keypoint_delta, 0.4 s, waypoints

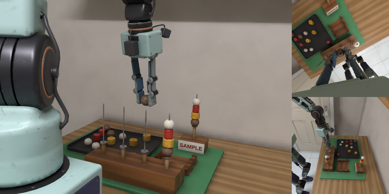R 7 174 786, 11 98 14, 77 0 -64, 29. Base. Camera 1256, 1 22 98, 100 -3 0

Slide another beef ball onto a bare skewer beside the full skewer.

R501500491503500494496499499 B500500500
